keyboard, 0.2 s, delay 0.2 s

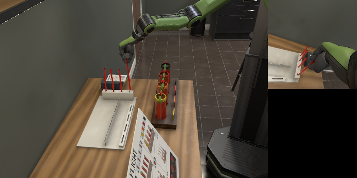R -68 552 1117, -3 100 -5, -87 0 49, 1, tips 15 37 124, 24 52 126, 6 54 125, -10 40 64. Base. Camera 1644, -3 55 84, 100 6 0

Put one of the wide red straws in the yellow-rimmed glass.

> d3 r4 s4 x1
